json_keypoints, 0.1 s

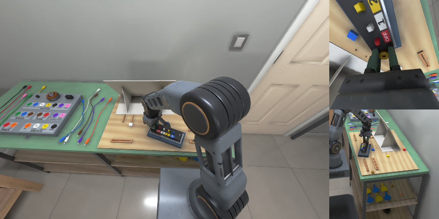R 385 244 84, 0 0 -100, -86 51 0, 22. Base. Head 2 50. Camera 17 169 661, 64 2 -77, 4 -100 0
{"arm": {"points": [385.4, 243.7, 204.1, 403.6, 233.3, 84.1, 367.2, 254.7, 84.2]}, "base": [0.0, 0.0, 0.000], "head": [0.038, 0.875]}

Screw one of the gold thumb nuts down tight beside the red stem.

{"arm": {"points": [385.0, 243.9, 204.1, 390.6, 235.5, 84.1, 379.7, 252.8, 84.1]}}
